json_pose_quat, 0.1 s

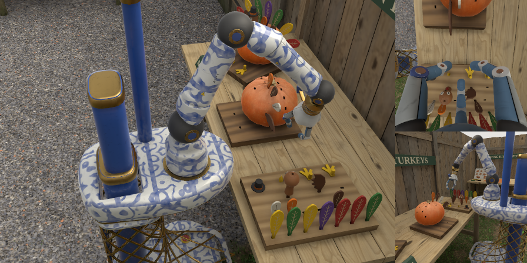R 462 29 246, 4 40 -91, 88 -45 -16, 41, tips 0 -29 147, 24 14 146, -25 14 147. Base. Camera -123 -958 1230, 16 72 -68, 98 -22 0
{"arm": {"position": [0.462, 0.029, 0.246], "rotation": [0.168, -0.844, -0.494, -0.122], "gripper": 0.041, "thumb": [0.000, -0.029, 0.147], "index": [0.024, 0.014, 0.146], "middle": [-0.025, 0.014, 0.147]}, "base": [0.000, 0.000, 0.000]}

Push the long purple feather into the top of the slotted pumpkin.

{"arm": {"position": [0.461, -0.006, 0.245], "rotation": [0.145, -0.885, -0.431, -0.102], "thumb": [0.000, -0.029, 0.146], "middle": [-0.025, 0.014, 0.146]}}
